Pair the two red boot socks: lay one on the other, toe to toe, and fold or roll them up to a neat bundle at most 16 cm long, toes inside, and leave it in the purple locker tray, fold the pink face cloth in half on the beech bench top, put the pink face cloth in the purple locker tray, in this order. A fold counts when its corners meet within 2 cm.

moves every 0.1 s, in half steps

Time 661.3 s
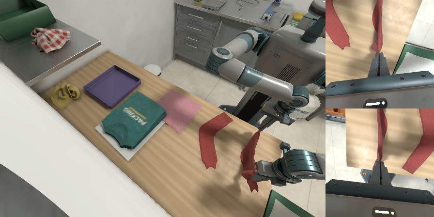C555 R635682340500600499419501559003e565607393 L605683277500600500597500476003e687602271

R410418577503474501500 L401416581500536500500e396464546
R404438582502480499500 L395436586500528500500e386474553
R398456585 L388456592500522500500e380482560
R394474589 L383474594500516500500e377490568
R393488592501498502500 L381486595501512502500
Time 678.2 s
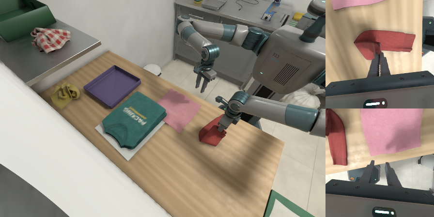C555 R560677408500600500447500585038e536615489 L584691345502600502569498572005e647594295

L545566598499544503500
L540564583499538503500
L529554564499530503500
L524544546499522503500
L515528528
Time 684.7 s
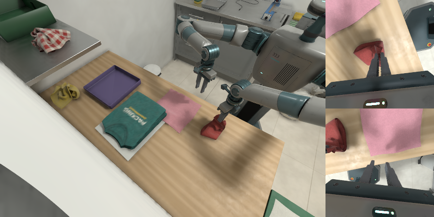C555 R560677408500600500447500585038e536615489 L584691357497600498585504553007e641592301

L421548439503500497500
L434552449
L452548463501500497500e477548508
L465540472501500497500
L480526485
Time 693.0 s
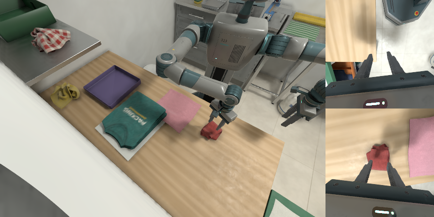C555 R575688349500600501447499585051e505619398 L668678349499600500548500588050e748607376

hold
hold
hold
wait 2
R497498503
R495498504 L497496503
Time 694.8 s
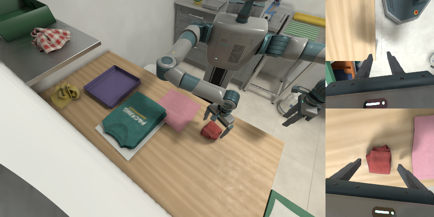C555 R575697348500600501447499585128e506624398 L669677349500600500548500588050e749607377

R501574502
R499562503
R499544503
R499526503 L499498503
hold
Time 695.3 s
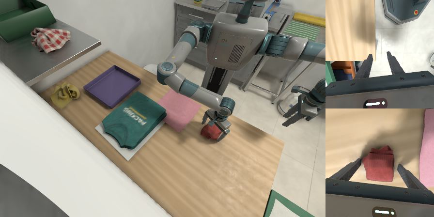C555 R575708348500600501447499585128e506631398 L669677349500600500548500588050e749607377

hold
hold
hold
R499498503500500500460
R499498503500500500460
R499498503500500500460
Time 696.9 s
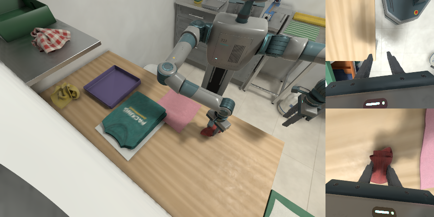C555 R575709348500600500447499585039e506631398 L669677349500600500548500588050e749607377

R499498503500500500490
R499498503499500498490
R499498503499500498490
R499498503500500500490
R499498503500500500490
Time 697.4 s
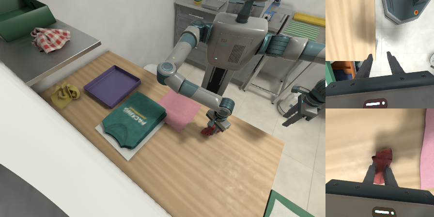C555 R575709348500600500447500585024e506631398 L669677349500600500548500588050e749607377

R499498503500500500490e504496498
R499498503500500500490e502496499
R499498503500500500490e502498499
R499500503498500501490e502500499
R500486500498500501490e502494499
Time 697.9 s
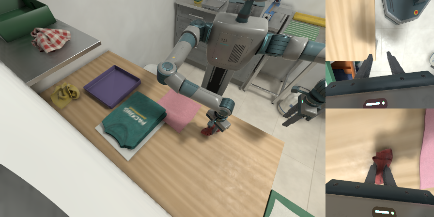C555 R575709349500600501447499585019e506631398 L669677349500600500548500588050e749607377

R500466500500500500490e501480497
R499436503 Le497502497
R499408503500500500500
R499382503
R500370504
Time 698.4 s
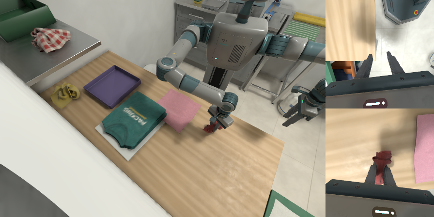C555 R575697348500600500447500585019e506623398 L669677349500600500548500588050e749607377

R499372503
R499386503
R499416503
R500450504
R499476503
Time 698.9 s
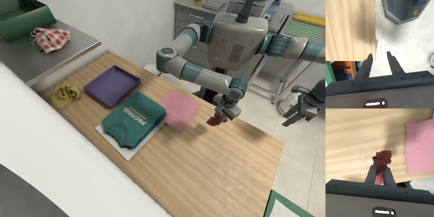C555 R575677348500600500447500585019e506611399 L669677349500600500548500588050e749607377

hold
hold
hold
R472500515500512500500
R441502530500526500500
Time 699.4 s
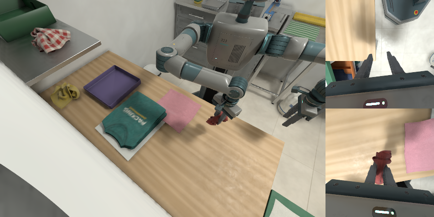C555 R574676349500600500448500585019e506611399 L669677349500600500548500588050e749607377

R402502545500542500500
R377504557500552500500
R362504564500558500500
R355504567502562499500
R354502570502564499500
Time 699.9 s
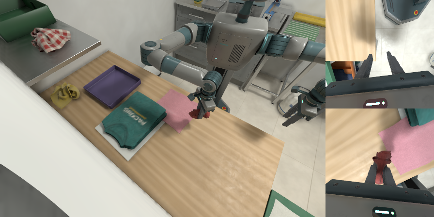C555 R549677359500600500482500598018e486611413 L669677349500600500548500588050e749607377

R352502571502564499500
R351502569500564500500e406502616
R349502570501564502500
R351500569501564502500
R351500569501566502500
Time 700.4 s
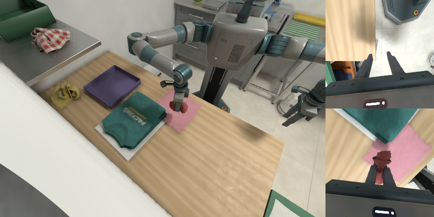C555 R520678372500600500525500597017e467612436 L669677349500600500548500588050e749607377

R351500569500566500500
R349500570500566500500
R350500572500564500500e454506620
R349500570501564502500
R351500569501564502500
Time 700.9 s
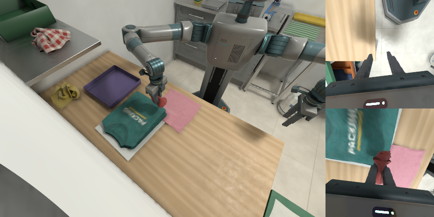C555 R490678385500600500564500577017e456614460 L669677349500600500548500588050e749608377

R351500569501564502500
R351500569501564502500
R351502569501564502500
R353506568501564502500e489510586
R355512567501564502500
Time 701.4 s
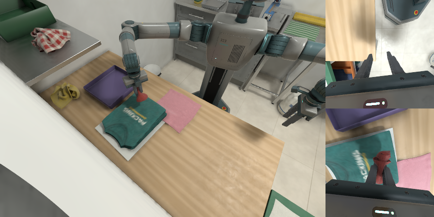C555 R461679398501600500590499543016e451617480 L669677349500600500548500588050e749607377

R357518566499564503500
R358522566499562503500
R357518566499562503500
R355510567501562502500
R353502568501564502500
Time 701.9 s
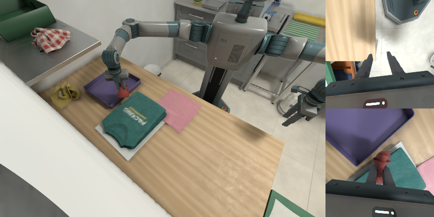C555 R435682409501600500600499506016e451620492 L668677349500600500548500588050e749607377

R353498568501564502500e502500519
R353496568499566503500e500494504
R353498568499564503500
R358506566499564503500
R368516561502560504500
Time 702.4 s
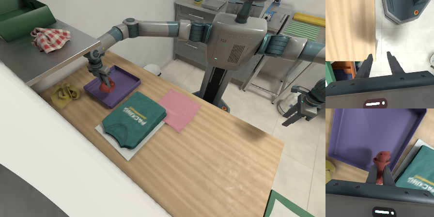C555 R406683421501600500593499464016e451620494 L668677349500600500548500588050e749608377

R392530552502552504500
R418536538502542504500
R451530523
R476516511501514502500
hold
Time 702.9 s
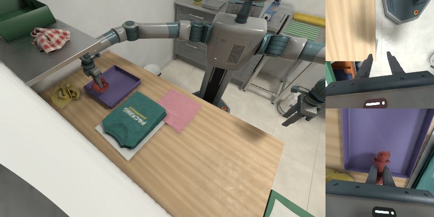C555 R390689429500600500580500440015e451622488 L668677349500600500548500588050e749608377

hold
hold
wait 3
R504496500498502501500
hold
R504496500
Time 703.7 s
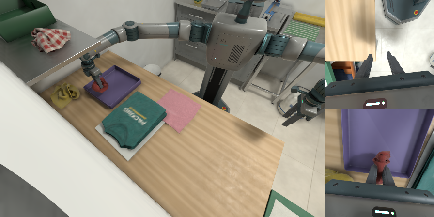C555 R390689428500600500580500440015e451622489 L668677349500600500548500588050e749608377

hold
hold
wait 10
R507522506
R510548508
R510574508
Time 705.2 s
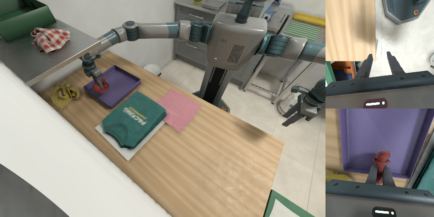C555 R391692429500600500580500440015e451623490 L668677349500600500548500588050e749608377

R507584506
R504576505
R503560503
R503536501
hold
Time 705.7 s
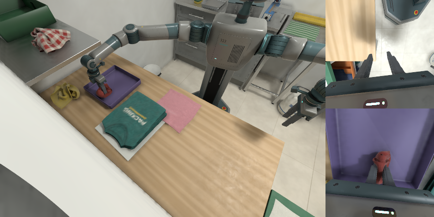C555 R392706429500600500580500440015e450628490 L668677349500600500548500588050e749608377

hold
hold
hold
R501498502500500500540
R501498502500500500540
R501498502500500500540
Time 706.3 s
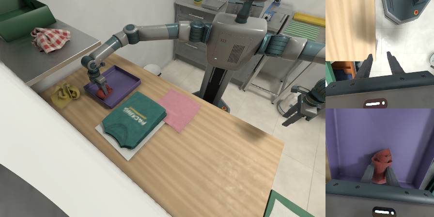C555 R391707429500600500580500440048e450628490 L668677349500600500548500588050e749608377

R503498501500500500540
R503498501501500502540
R503498501501500502525
hold
R501496502500500500500
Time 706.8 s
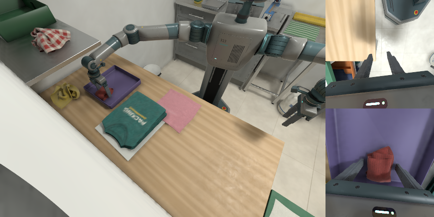C555 R392707429500600500580500440112e450628490 L668677349500600500548500588050e749608377

hold
hold
R503484501
R503458501
R503426501
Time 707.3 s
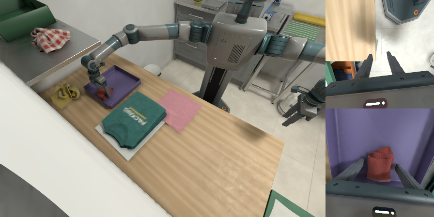C555 R391705429500600500580500440112e450628490 L668677349500600500548500588050e749608377

R503396501
R503386503e502456499
R503392501e501460493
R503416501
R503450501
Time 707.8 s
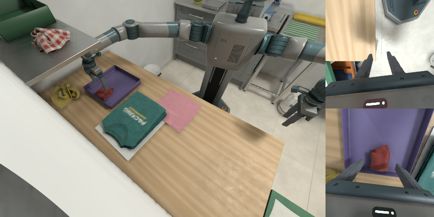C555 R391687429500600500580500440112e451621491 L668677349500600500548500588050e749607377

hold
hold
hold
hold
R514494487500492500506 L471504505500492500486
R524492471500480500500 L440508508500482500500
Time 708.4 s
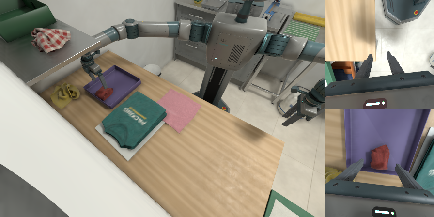C555 R392683429500600500580500440116e451620491 L668677349500600500547500588037e748607377

R538492449500468500500 L398512512500470500500e411452427
R545496435500460500500 L370514514500462500500e382444411
R552498427500454500500 L350512519498458501500e360440406
R557498423500450500500 L342510520499456503500e343446409
R559496422500450500500 L338508522499454503500e336452417
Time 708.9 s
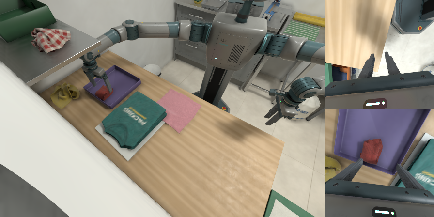C555 R400683417500600500593501463118e451619486 L644680351501600500525500597036e726597360

R560496419500450500500 L337508520499454503500e330458429
R560496419499450498500 L337506520499454503500e326466439
R560496419499450498500 L336506521499454503500e325472451
R558496420499450498500 L336504521499454503500e326478462
R560496419500450500500 L336504521499454503500e326484472
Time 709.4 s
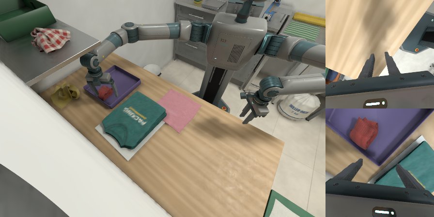C555 R411682401500600500600500497118e452619476 L612681354501600500494500600036e692589348

R558496420500450500500 L337504520500454504500e330488484
R560496419500450500500 L337506520499454503500e329494493
R559498422500450500500 L337508520499452503500e332498503
R559502422500450500500 L337510520499452503500
R559506422500450500500 L337514520499454503500
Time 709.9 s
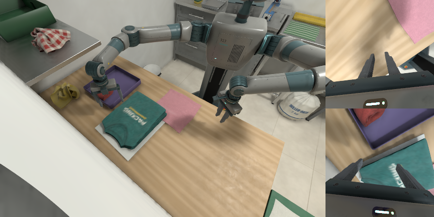C555 R422683386500600501595500530118e454618465 L580683357501600500463500593036e659587346

R560508419500450500500 L339520519499454503500
R560510419498450501500 L341526519499454503500
R559514422498450501500 L346536519499454503500
R556520426498452501500 L355550516499454503500e356550542
R550526433500454500500 L371564516499458503500
